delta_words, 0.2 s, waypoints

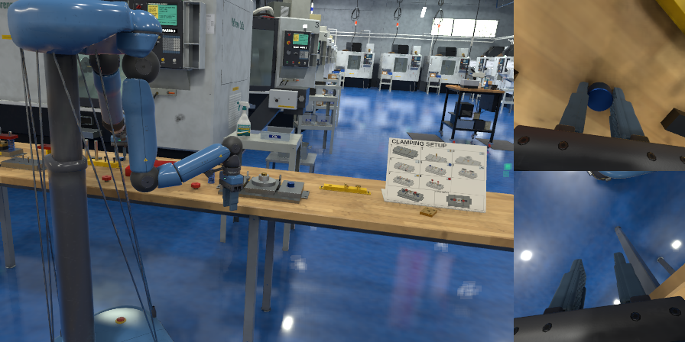R -70 541 1456, 0 100 0, -55 0 84, 38. L -720 585 2233, -1 100 0, -96 0 -29, 30. Base. Camera 600, 1 27 96, 100 -5 0

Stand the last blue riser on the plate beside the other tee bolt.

R right 0 L right 7 up 16 near 4 close 10 B500500500
